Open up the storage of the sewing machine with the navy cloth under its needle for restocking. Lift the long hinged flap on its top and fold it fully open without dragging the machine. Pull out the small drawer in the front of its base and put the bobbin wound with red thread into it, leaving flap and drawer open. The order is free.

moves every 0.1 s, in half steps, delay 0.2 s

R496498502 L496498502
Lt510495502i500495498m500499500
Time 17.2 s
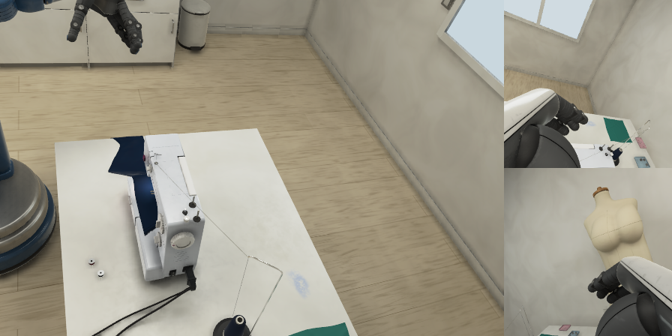C545 R344692399588543518535463414136t521485675i530648677m506649678r482650673l460647646e221767449 L437662506524553419408485463136t521515675i530352677m506351678r482350673l460353646e431666642

Lt552463501i502479490m500487498r500495499l500499499
Lt581420481i505460476m500467494r498483494l496494496
Lt570385452i507452465m500451483r495459479l491486490
Lt514378433i506466473m501450471r494454471l485474478
Lt476412446i503483484m501474482r496472481l487476479
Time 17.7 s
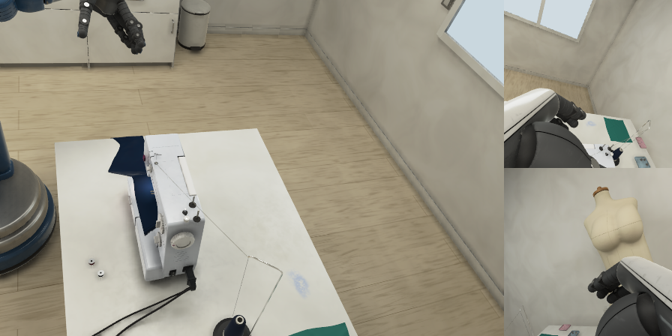C545 R344692399588543518535463414136t521485675i530648677m506649678r482650673l460647646e221767449 L437662506524553419408485463124t574480676i532334669m506335676r482343671l460354646e431666641

Lt472457473i502492492m501485487r498486487l492486486
Lt486489495i499497497m500495495r499493493
L496496502t497512510i490530522m499532520r499510508l499501500
Lt491532519i486580538m499601526r503569530l503533519
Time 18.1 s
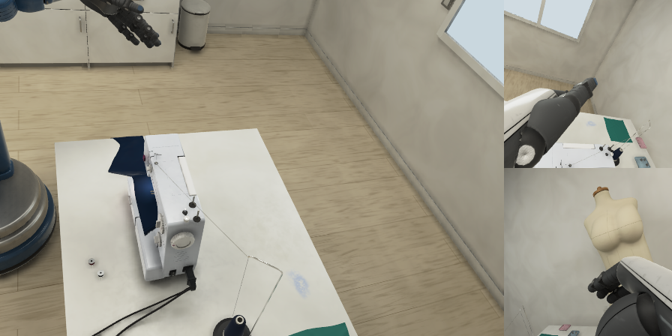C545 R344692399588543518535463414136t521485675i530648677m506649678r482650673l460647646e221767449 L437662506524553419408485463038t586355605i537304647m506288651r476300645l445330627e431666642

Lt475550517i490613528m501641479r508630503l515590511
Lt449557503i497584508m503610438r510624446l522608469
Lt443558498i501542496r507571425l517575442
Lt445556496i500511498m501509474l510524448
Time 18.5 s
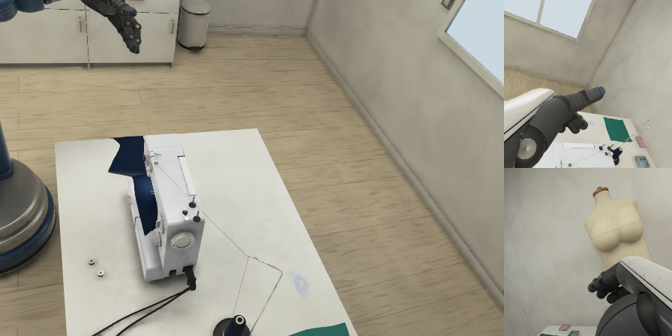C545 R343692398588543518535463414136t521485675i530648677m506649678r482650673l460647646e221767449 L437662506523553419408484464000t590376619i523383683m506390672r479372670l451371648e431666642

Lt452554490i499505499m501501495l504501478
Lt455554487i498504499m500499494r500500496l501499492
L507510501502502499500t456554487i498503499m500499494
L527528501504504498500t457555486i498504498m500500495l500500499
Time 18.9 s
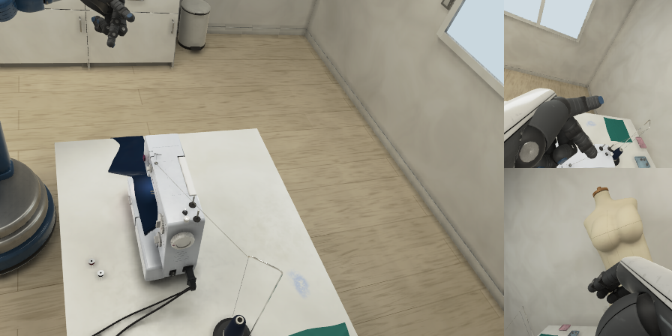C545 R343692398588543518535463414136t521485675i530648677m506649678r482650673l460647646e221767449 L437662506524554419408485463000t580380629i523421680m508438612r486443596l468445587e431666642

L549546501505506496500t477559478i497504499
L564558501505506497500t484546494i498506498
L574566503507508497500t488520498i496496501
L580572502508508498500t489519499i496494501
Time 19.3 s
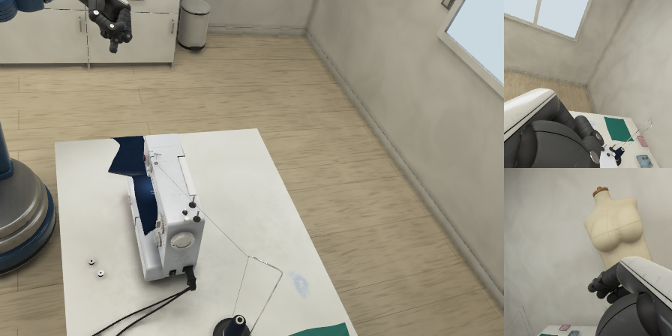C545 R343692398588543518535463414136t521485675i530648677m506649678r482650673l460647646e221767449 L443667506522555420407486466000t546416617i525437675m509438606r486443594l468445585e427666647

L582574501509508496500t489519501
L582576501509508496500t489519501i495490502
L582576501509508496500t489519502i493483505
L585576502509508496500i493482506
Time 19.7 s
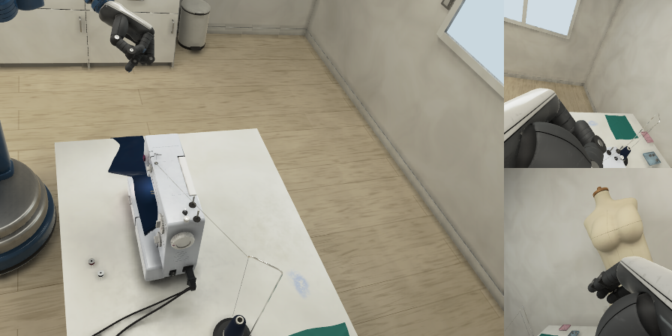C545 R343692399588543518535463414136t521485675i530648677m506649678r482650673l460647646e221767449 L459682505517559421405489471000t546420616i528452668m509438606r486443594l469445585e421665654

L584576500509508496500t492511501i493485504
L584576500510508498500t498503498i494490502
L583576498510508498500t497501498
L582576501509508496500t497500497i496498500
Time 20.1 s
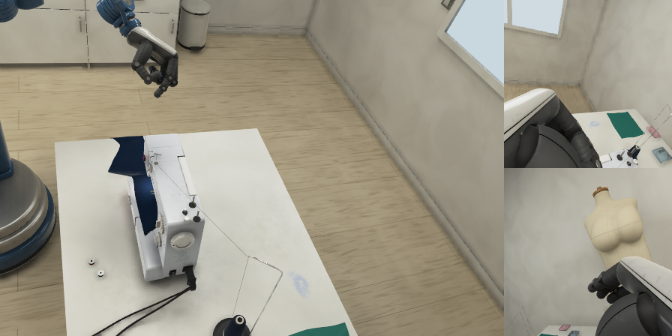C545 R343692399588543518535463414136t521485675i530648677m506649678r482650673l460647646e221767449 L476698505512564425403493478000t535438618i525435673m509438606r486443594l469445585e420664655

L582576501509508496500i496501499e528522471
L584576500507508497500t499499499
L583576498507508497500t499499499
L583576498509506496500
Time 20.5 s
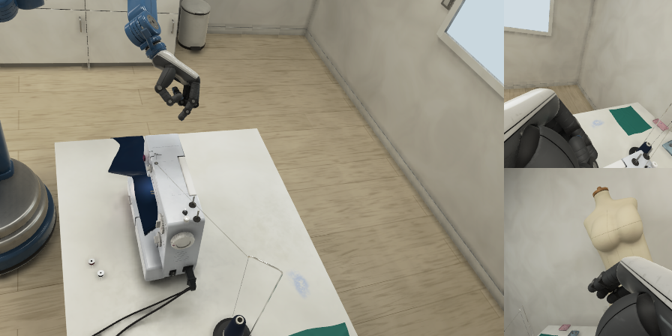C545 R344692398588543518535463414136t521485675i530648677m506649678r482650673l460647646e221767449 L493715504508569428401495485000t532439615i524428675m509438606r486443594l469445585e424665651

L572574493509506496500t499499499
L558572486509506496500
L537564476506506495500
L520558468506506495500
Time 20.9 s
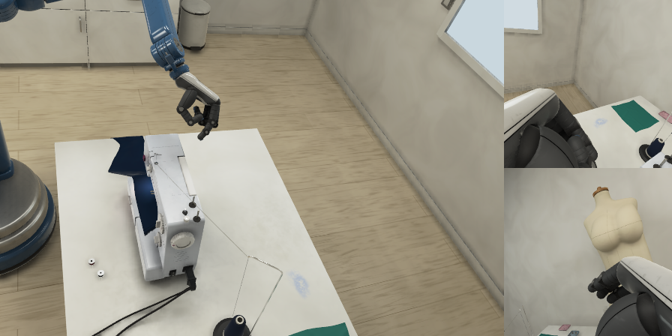C545 R344692399588543518535463414136t521485675i530648677m506649678r482650673l460647646e221767449 L510731503504574432400497491000t531438614i524428675m509438606r486443594l469445585e430670643

L504554461506506495500t499500500
L492552455507504497500
L489546454505504497500
L489540457504504498500
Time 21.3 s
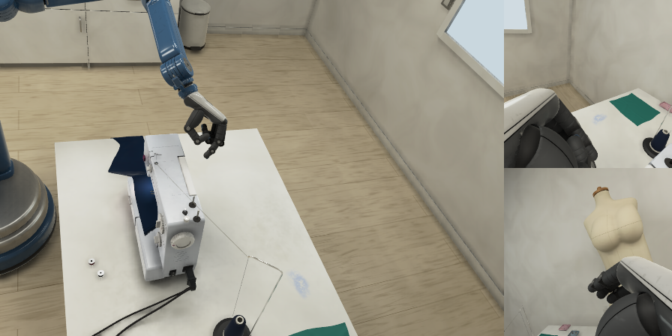C545 R343692399588543518535463414136t521485675i530648677m506649678r482650673l460647646e221767449 L515744497501577436400499497000t531438614i524428675m509438606r486443594l469445585e436676635

L491528471504502498500
R497496504 L492512488
hold
hold
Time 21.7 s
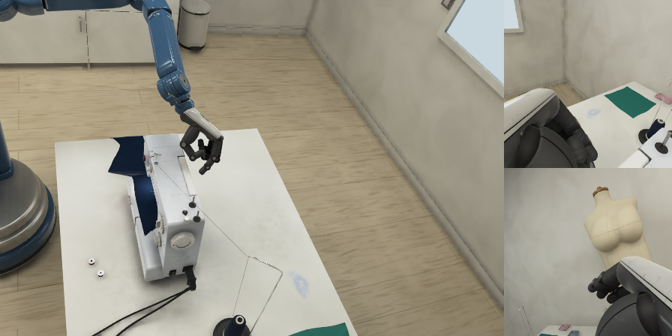C545 R344692398588543518535463414136t521485675i530648677m506649678r482650673l460647646e221767449 L513753488500579439400500500000t530438614i524428675m509438606r486443594l469445585e440682628

hold
hold
hold
L496494502
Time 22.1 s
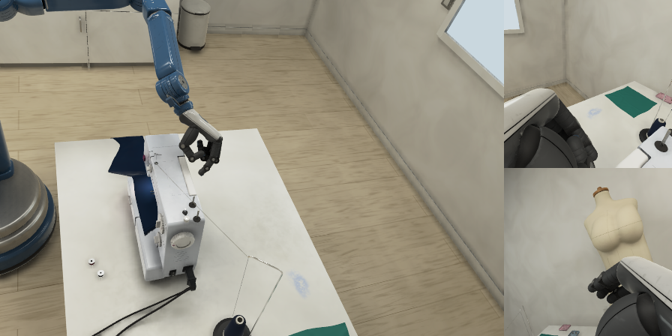C545 R343692399588543518535463414136t521485675i530648677m506649678r482650673l460647646e221767449 L513753489501579439400501500000t530438614i524428675m509438606r486443594l469445585e440682628

hold
hold
hold
hold
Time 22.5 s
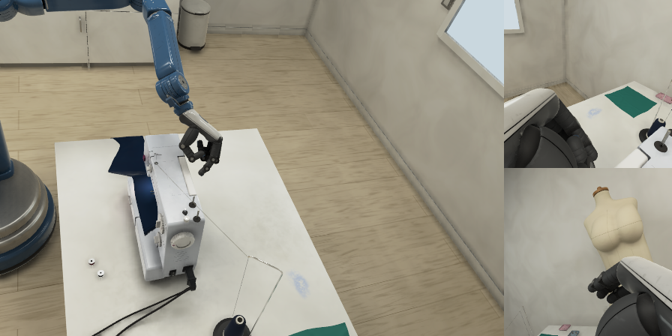C545 R344692399588543518535463414136t521485675i530648677m506649678r482650673l460647646e221767449 L513753488501579439400501500000t530438614i524428675m509438606r486443594l469445585e440682628

L486498498
L473502495499502498500
L471508496
L476514496
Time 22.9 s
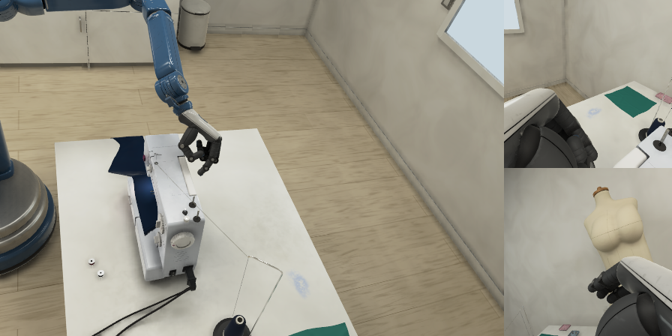C545 R344692399588543518535463414136t521485675i530648677m506649678r482650673l460647646e221767449 L512753488501579439400500500000t530438614i524428675m509438606r486443594l469445585e440682628

L479512497
L477508493
L477500493
L474496492i496503499
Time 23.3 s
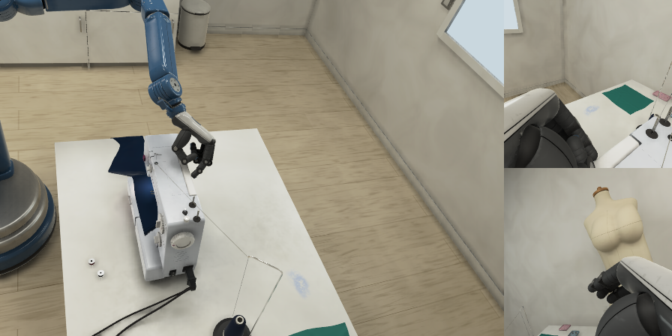C545 R344692399588543518535463414136t521485675i530648677m506649678r482650673l460647646e221767449 L507756487501579439400501500000t530438614i524427675m509438606r486443594l469445585e440682628

L480492494
L486488493i497508497
R496498500 L491484495i498511495
L491478495i499514494
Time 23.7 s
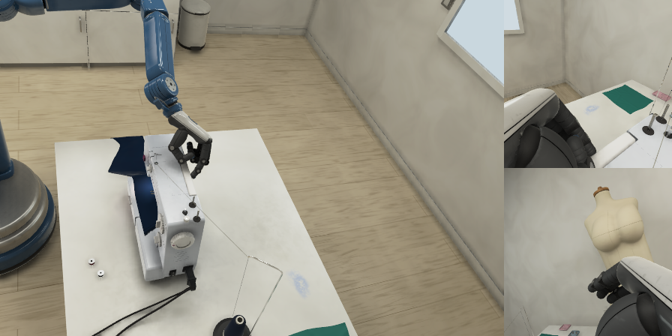C545 R344692399588543518536463414136t521485675i530648677m506649678r482650673l460647646e221767449 L505755487501579439400502500000t530438614i523420677m509438606r486443594l469445585e440682629

L491474495i499518493
L489476494i500521492
L487478495i501522491
L484480494
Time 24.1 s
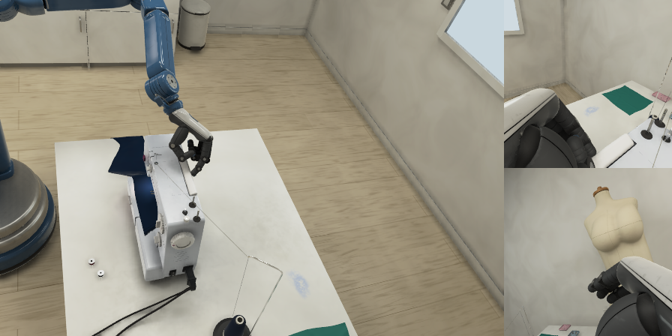C545 R344692399588543518535463414136t521485675i530648677m506649678r482650673l460647646e221767449 L506752487501579439400502500000t530438614i523422677m509438606r486443594l469445585e440681629

R496498500 L481484493
L477486493
L475490494
R496498502 L478490495i499507497
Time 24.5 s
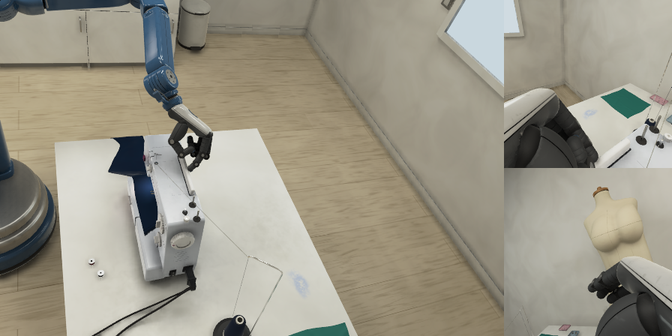C545 R343692398588543518535463414136t521485675i530648677m506649678r482650673l460647646e221767449 L504747485501579438400502500000t530438614i525434672m509438606r486443594l469445585e439680629

L474490492
L471490489i497505497
R494498501 L465492486i500511494
R494498501 L462492485i500513494
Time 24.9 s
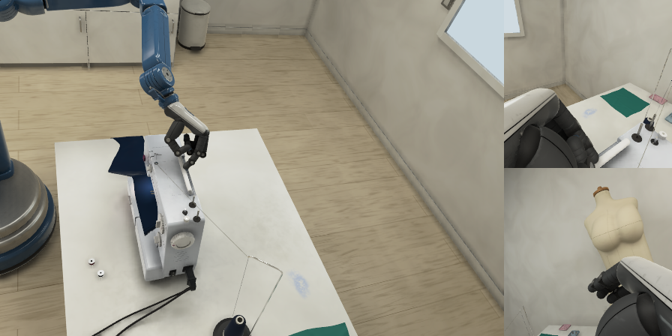C545 R344692399588543518536463414136t521485675i530648677m506649678r482650673l460647646e221767449 L502746485502579439400502499000t530438614i525432674m509438606r486443594l469445585e439680630

L464490484i500516493
L468486484
L472476482
L474466488e505514491
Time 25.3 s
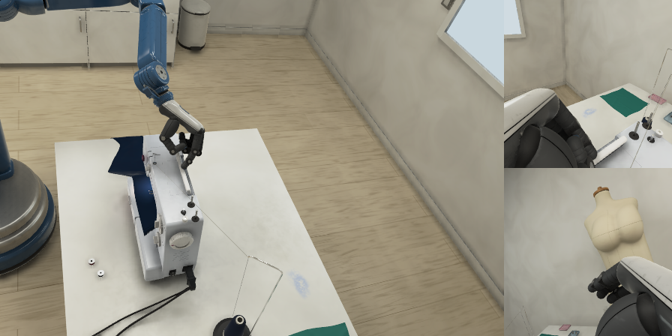C545 R344692399588543518535463414136t521485675i530648677m506649678r482650673l460647646e221767449 L498744485503579439400502499000t530438614i523424677m509438606r486443594l469445585e439680630

L481456507i496500499
L481452520i495492504
L476450529i494486506
R500496504 L471448527i495491504
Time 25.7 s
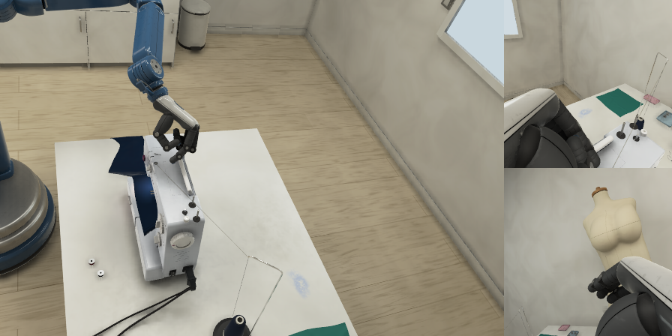C545 R343692398588543518535463414136t521485675i530648677m506649678r482650673l460647646e220767449 L493738483501579439400502500000t530438614i526439671m509438606r486443594l469445585e439681630

L470448525i496498500
R490498498 L468454517501502502500i497501499
L477470508
R496498500 L490486502
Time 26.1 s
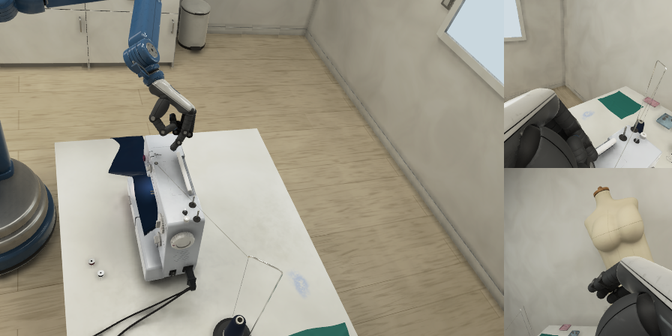C545 R344692399588543518536463414136t521485675i530648677m506649678r482650673l460647646e221767449 L488728488501579438400502500000t530438614i524429675m509438606r486443594l469445585e435676636

hold
hold
hold
hold
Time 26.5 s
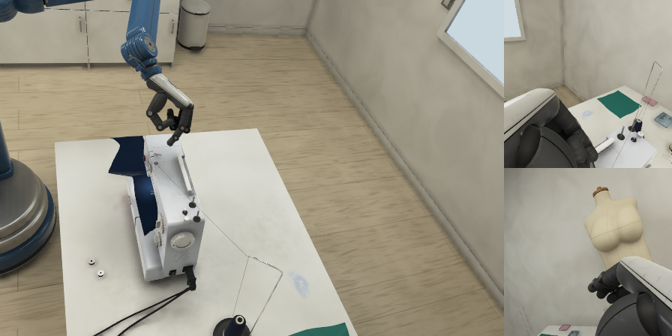C545 R344692398588543518535463414136t521485675i530648677m506649678r482650673l460647646e221767449 L486726489500579439400501501000t530438614i524429675m509438606r486443594l469445585e434675638

hold
L495494503
hold
hold
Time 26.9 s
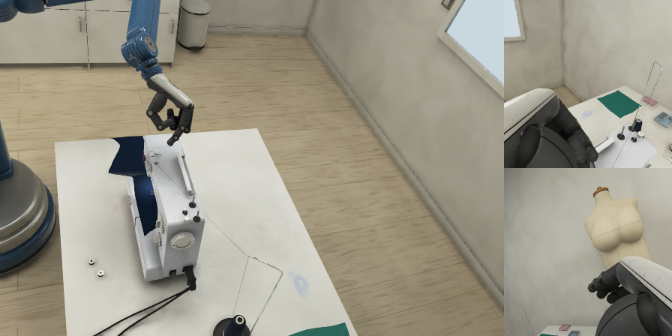C545 R344692399588543518535463414136t521485675i530648677m506649678r482650673l460647646e221767449 L486726489500579439400501501000t530438614i524429675m509438606r486443594l469445585e434674638

hold
Lt500499503i496497501
Lt499502525i495479504
Lt496526554i493456505
Lt493559557i493444501l501500500
Lt493572534i495450497
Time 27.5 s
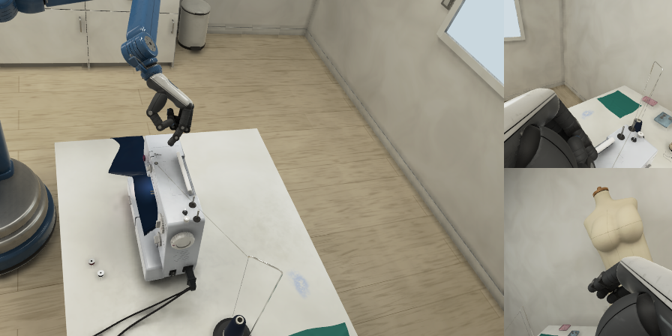C545 R344692399588543518535463414136t521485675i530648677m506649678r482650673l460647646e221767449 L486726489500579439400501501000t530437621i523422677m509438606r486443594l469445585e434674638

Lt497547509i498467494
Lt499523498i500485497
Lt499509498i503490498
Li504495499
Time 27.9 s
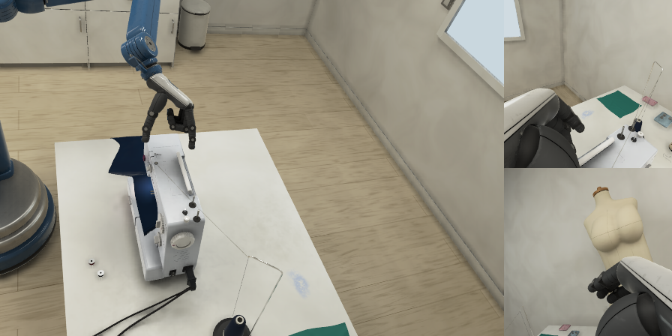C545 R344692399588543518535463414136t521485675i530648677m506649678r482650673l460647646e221767449 L486726489500579439400501501086t522506677i516359677m509438606r486443594l469445585e434674638

Lt500503499
Li502500500e506518495
Le507528497
Li501501501
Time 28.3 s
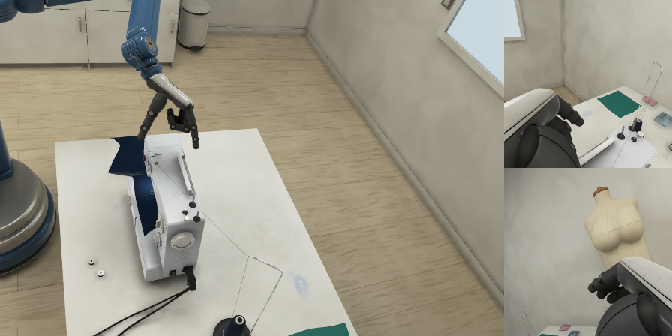C545 R344692399588543518535463414136t521485675i530648677m506649678r482650673l460647646e221767449 L486726489500579439400501501099t521515675i520351675m509438606r486443594l469445585e434674638

Le508526489
Li501501501e508528489
Le508530489
hold
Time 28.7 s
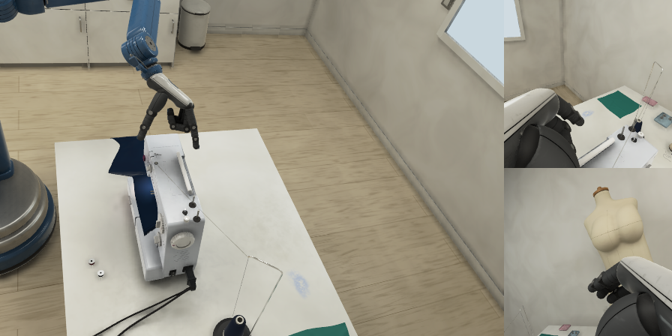C545 R344692399588543518535463414136t521485675i530648677m506649678r482650673l460647646e221767449 L486726489500579439400501501100t521516675i521351676m509438606r486443594l469445585e435678638

Le506524495
hold
Le506526495
hold
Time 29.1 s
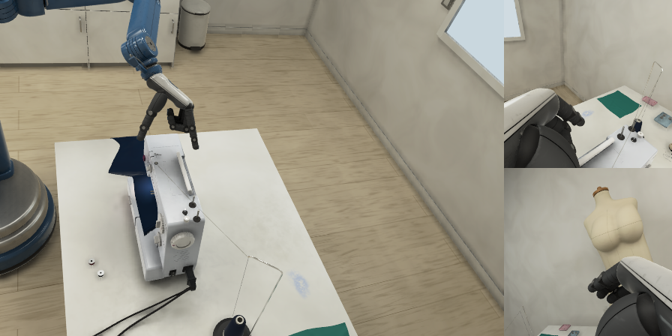C545 R344692398588543518535463414136t521485675i530648677m506649678r482650673l460647646e221767449 L486726489500579439400501501100t522516675i522351676m509438606r486443594l469445585e435683638

Le506520490
Le506520490
L496496502
Le506518493
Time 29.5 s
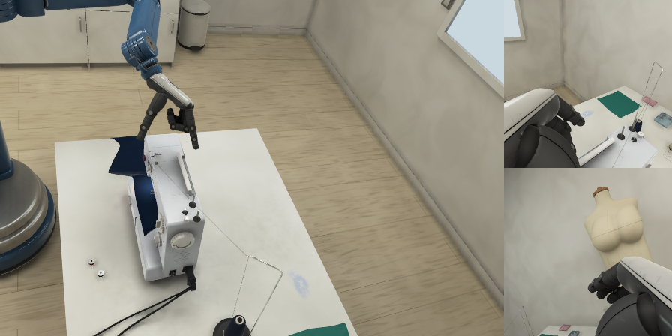C545 R344692399588543518535463414136t521485675i530648677m506649678r482650673l460647646e221767449 L486726489500579439400501501100t522516675i522351676m509438606r486443594l469445585e436686638

hold
Le506520490
Le506520490
hold
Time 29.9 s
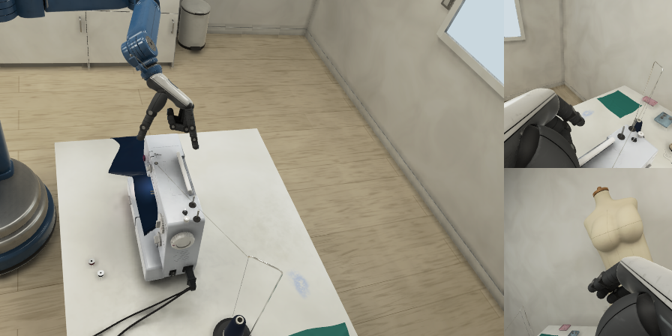C545 R344692399588543518535463414136t521485675i530648677m506649678r482650673l460647646e221767449 L486725489500579439400501501100t522516675i522351676m509438606r486443594l469445585e436690638

Re504498500 Le505516491
hold
Re504498503 Le505518491
hold
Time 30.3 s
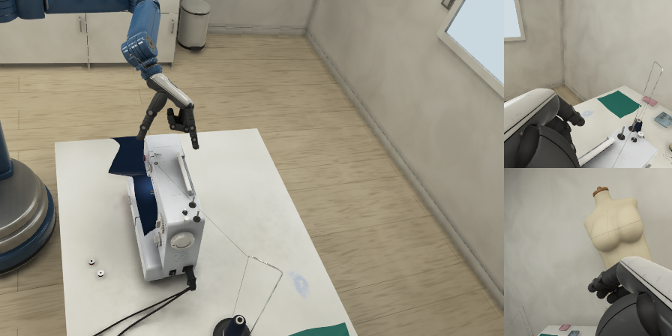C545 R344692398588543518535463414136t521485675i530648677m506649678r482650673l460647646e221767449 L486726489500579439400501501100t522516675i522351676m509438606r486443594l469445585e436693638

R496498502 Le504518489
hold
Le503520492
hold
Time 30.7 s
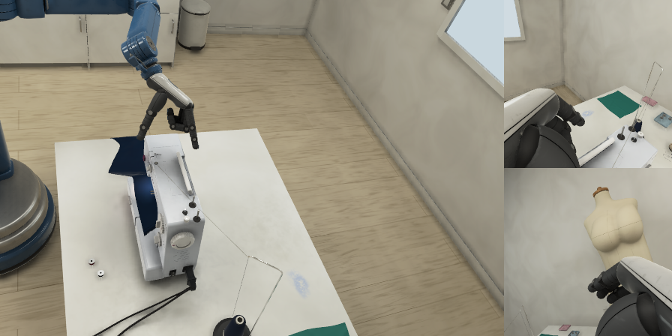C545 R344692399588543518535463414136t521485675i530648677m506649678r482650673l460647646e221767449 L486726489500579439400501501100t522516675i522351676m509438606r486443594l469445585e436696637

Le504518489
hold
Le504518489
L496496502
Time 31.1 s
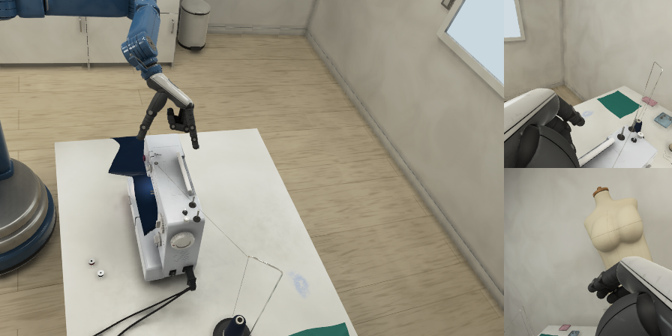C545 R344692399588543518535463414136t521485675i530648677m506649678r482650673l460647646e221767449 L486726489500579439400501501100t522516675i522351676m509438606r486443594l469445585e436700637

Le503518492
hold
Le503518492
L486500498499496498500t500491502i500503501
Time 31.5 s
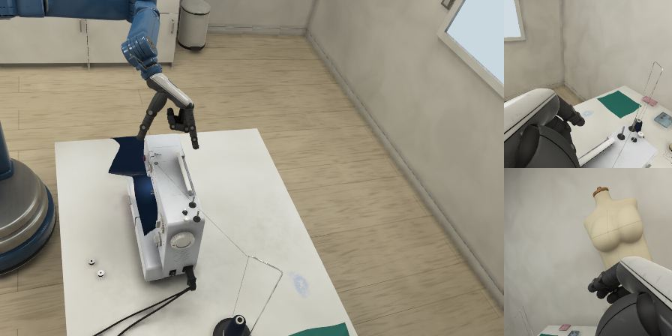C545 R344692399588543518535463414136t521485675i530648677m506649678r482650673l460647646e221767449 L486726489500579439400501501100t522516675i522351676m509438606r486443594l469445585e436703636

L462504494497486495500t500488502i500506502
L434512487497476493500t500486501i500509502
L414516481494470492500t500488500i500510501
L405520476494466492500t500490500i500510500
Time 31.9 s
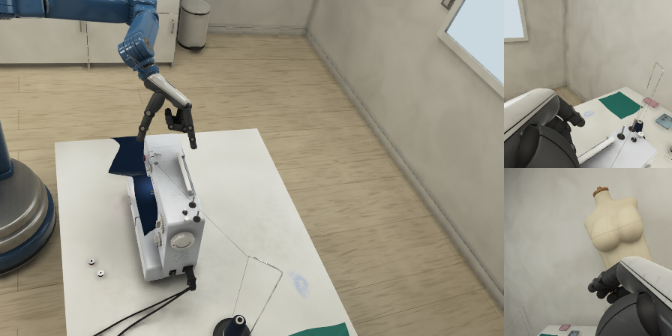C545 R344692399588543518535463414136t521485675i530648677m506649678r482650673l460647646e221767449 L484726489503579438400502497091t522508677i522354677m509438606r486443594l469445585e437706635

L400520476493464490500t500490500i500510500
L401524473496464491500t500490500i500510500
L404528474496464491500t500489500i500511500
L410532478496464491500t500490500i500510500e537428348
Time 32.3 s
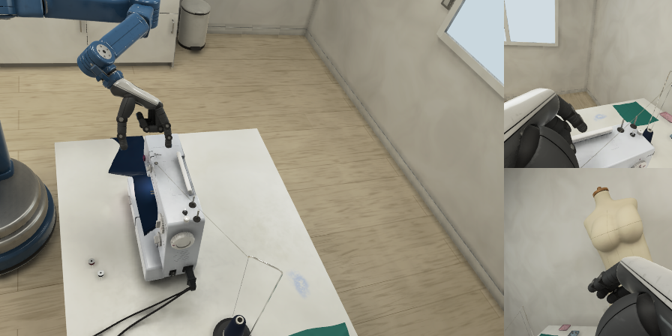C545 R343692399588543518535463414136t521485675i530648677m506649678r482650673l460647646e221767449 L467730485523574437404507474070t522494677i522368678m509438606r486443594l469445585e441699626

L416538482496464491500t500491497i500510500e529432336
L429536485496466491500t500492492i500510496e517440335
L441540488499472494500t500491485i500511490e507448351
L454538491500476496500t500493487i500510485e496432365
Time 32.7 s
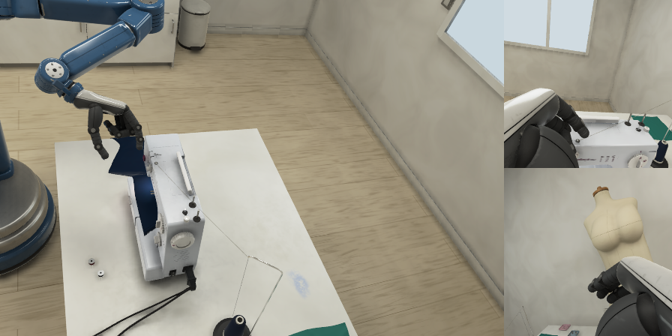C545 R344692398588543518535463414136t521485675i530648677m506649678r482650673l460647646e221767449 L451736481543568441414511450050t522481676i522381678m509438606r486443594l469445585e448686599

L463536496498478496500t500497493i500504491e479408366
L465538496498476496500t501497492i501504491e466404357
L466542498500472496500t501495493i500502497e455422347
L466552498499470494500t501498496i501503494e451450344
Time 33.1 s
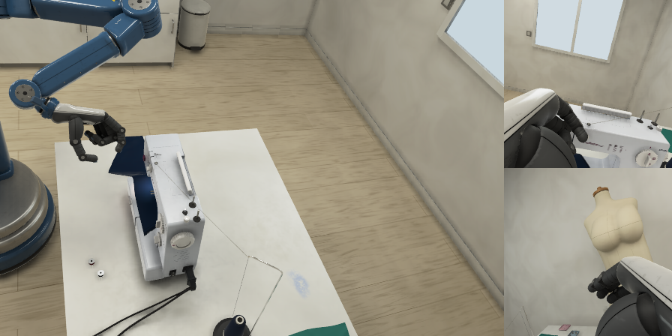C545 R344692399588543518535463414136t521485675i530648677m506649678r482650673l460647646e221767449 L442744479556564447425513436033t522471661i522395664m509438606r486443594l469445585e448673572

L465568501497466493500t500500499e446482342
L468582502497464493500e444510347
L470592503497462493500e450540365
L473594504495462494500e455562386
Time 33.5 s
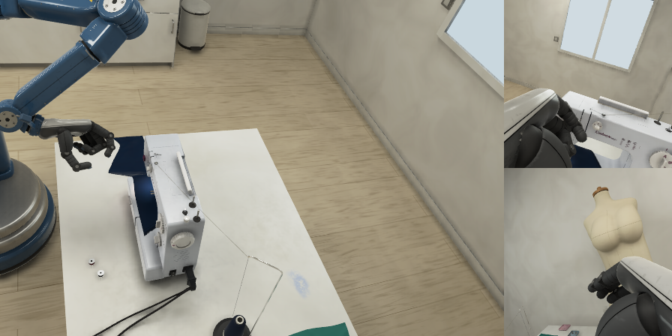C545 R343692398588543518535463414136t521485675i530648677m506649678r482650673l460647646e221767449 L437754479569559457439514422029t523468656i523398658m509438606r486443594l469445585e438662543

L474596506495462494500e459576402
L475594507495462494500e462582419
L477594507495464494500e468588436
L482590509493464494500e469590448
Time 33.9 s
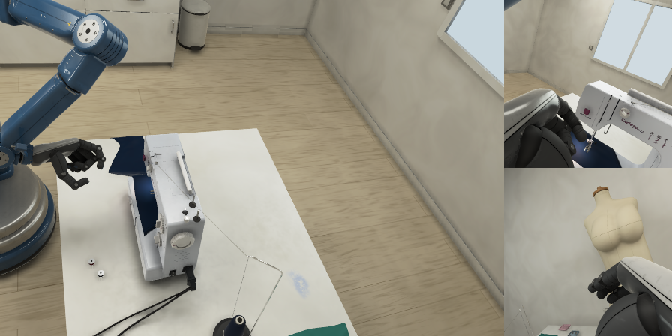C545 R344692398588543518535463414136t521485675i530648677m506649678r482650673l460647646e221767449 L433773481582552475463513408029t523469655i523398657m509438606r486443594l469445585e429673519

L493586512493466494500
L503578516492466493500
L515568522495468494500
L524558522493472494500
